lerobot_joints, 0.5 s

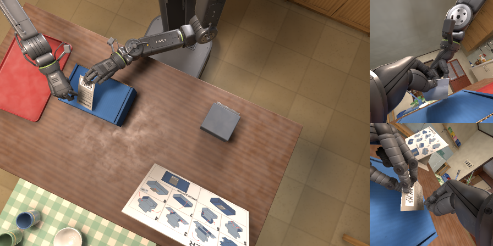R joints 94 47 -117 100 70 -18 22, 568 -120 128, 14 15 -98, 68 70 20, 0, tips 11 37 102, 20 40 105, 4 42 105, -8 35 51, -18 33 46. L joints 4 3 -43 104 -74 -20 89, 502 -89 149, 75 -49 -43, -50 0 -87, 0, tips 13 -35 104, 20 -42 105, 5 -46 105, -8 -36 47, -18 -35 43. Torso joints 739. Base. Camera 607 341 1047, -12 -5 -99, -41 91 1
{"right_j1.pos": 94.1, "right_j2.pos": 46.7, "right_j3.pos": -116.9, "right_j4.pos": 100.1, "right_j5.pos": 70.1, "right_j6.pos": -18.2, "right_j7.pos": 22.4, "right_grip.pos": 0, "right_thumb_x.pos": 11.2, "right_thumb_y.pos": 37.0, "right_thumb_z.pos": 102.3, "right_index_x.pos": 19.9, "right_index_y.pos": 40.0, "right_index_z.pos": 104.9, "right_middle_x.pos": 3.6, "right_middle_y.pos": 42.0, "right_middle_z.pos": 105.4, "right_ring_x.pos": -8.1, "right_ring_y.pos": 34.5, "right_ring_z.pos": 50.6, "right_little_x.pos": -18.1, "right_little_y.pos": 33.3, "right_little_z.pos": 45.9, "left_j1.pos": 4.1, "left_j2.pos": 3.2, "left_j3.pos": -42.7, "left_j4.pos": 104.0, "left_j5.pos": -74.1, "left_j6.pos": -20.4, "left_j7.pos": 89.3, "left_grip.pos": 0, "left_thumb_x.pos": 12.9, "left_thumb_y.pos": -34.9, "left_thumb_z.pos": 103.8, "left_index_x.pos": 20.1, "left_index_y.pos": -42.3, "left_index_z.pos": 105.0, "left_middle_x.pos": 5.2, "left_middle_y.pos": -46.4, "left_middle_z.pos": 104.8, "left_ring_x.pos": -8.5, "left_ring_y.pos": -35.7, "left_ring_z.pos": 47.2, "left_little_x.pos": -18.3, "left_little_y.pos": -35.5, "left_little_z.pos": 43.1, "t1.pos": 738.6, "forward.pos": 0.0, "left.pos": 0.0, "turn_left.pos": 0.0}

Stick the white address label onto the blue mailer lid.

{"right_j1.pos": 92.5, "right_j2.pos": 45.7, "right_j3.pos": -115.7, "right_j4.pos": 99.6, "right_j5.pos": 66.8, "right_j6.pos": -18.6, "right_j7.pos": 25.3, "right_grip.pos": 0, "right_thumb_x.pos": 10.6, "right_thumb_y.pos": 38.6, "right_thumb_z.pos": 101.6, "right_index_x.pos": 20.4, "right_index_y.pos": 39.7, "right_index_z.pos": 105.1, "right_middle_x.pos": 3.8, "right_middle_y.pos": 41.3, "right_middle_z.pos": 104.6, "right_ring_x.pos": -8.2, "right_ring_y.pos": 34.6, "right_ring_z.pos": 50.4, "right_little_x.pos": -18.0, "right_little_y.pos": 33.3, "right_little_z.pos": 45.9, "left_j1.pos": 4.6, "left_j2.pos": 7.4, "left_j3.pos": -48.3, "left_j4.pos": 99.6, "left_j5.pos": -90.4, "left_j6.pos": -25.6, "left_j7.pos": 109.3, "left_grip.pos": 0, "left_thumb_x.pos": 15.6, "left_thumb_y.pos": -41.1, "left_thumb_z.pos": 101.6, "left_index_x.pos": 18.4, "left_index_y.pos": -36.6, "left_index_z.pos": 103.0, "left_middle_x.pos": 4.9, "left_middle_y.pos": -44.2, "left_middle_z.pos": 103.7, "left_ring_x.pos": -8.9, "left_ring_y.pos": -35.1, "left_ring_z.pos": 47.8, "left_little_x.pos": -18.0, "left_little_y.pos": -35.5, "left_little_z.pos": 43.2, "t1.pos": 737.7, "forward.pos": 0.0, "left.pos": 0.0, "turn_left.pos": 0.0}
